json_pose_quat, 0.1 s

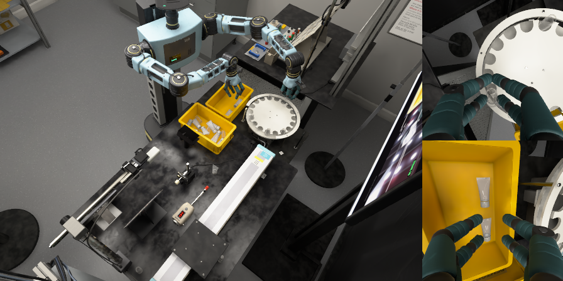R 410 170 899, 30 6 -95, 92 25 31, 28, tips 19 -22 131, 19 22 131, -19 22 131, -19 -22 131. L 645 339 1002, 20 7 -98, -14 -99 -10, 0, tips 19 6 131, 19 -7 131, -19 -15 131, -19 14 131. Base. Camera 1145 -636 2110, -39 35 -85, 60 80 5
{"right": {"position": [0.410, 0.170, 0.899], "rotation": [0.102, 0.601, 0.783, 0.120], "gripper": 0.028, "thumb": [0.019, -0.022, 0.131], "index": [0.019, 0.022, 0.131], "middle": [-0.019, 0.022, 0.131], "ring": [-0.019, -0.022, 0.131]}, "left": {"position": [0.645, 0.339, 1.002], "rotation": [0.045, -0.991, 0.074, -0.099], "gripper": 0.000, "thumb": [0.019, 0.006, 0.131], "index": [0.019, -0.007, 0.131], "middle": [-0.019, -0.015, 0.131], "ring": [-0.019, 0.014, 0.131]}, "base": [0.000, 0.000, 0.000]}

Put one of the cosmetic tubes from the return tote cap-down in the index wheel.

{"left": {"position": [0.666, 0.360, 0.995], "rotation": [0.026, -0.987, -0.100, -0.124], "thumb": [0.019, 0.004, 0.130], "index": [0.019, -0.004, 0.129], "middle": [-0.019, -0.011, 0.129], "ring": [-0.019, 0.010, 0.129]}}
